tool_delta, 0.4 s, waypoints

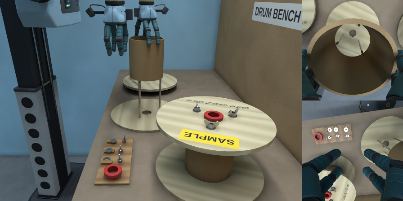R -109 157 781, 0 100 0, 10 0 100, 38, tips 19 -27 131, 19 27 131, -19 27 131, -19 -27 131. L -18 162 990, 0 100 0, 37 0 -93, 112, tips 19 77 125, 19 -77 124, -19 -77 124, -19 77 124. Base. Camera 1299, 0 40 92, 100 0 0

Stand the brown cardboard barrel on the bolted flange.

R500500500500500500501t500500499i500500500m500500500r500500500 L500500512t500485507i500520508m500525509r500484507 B500500500
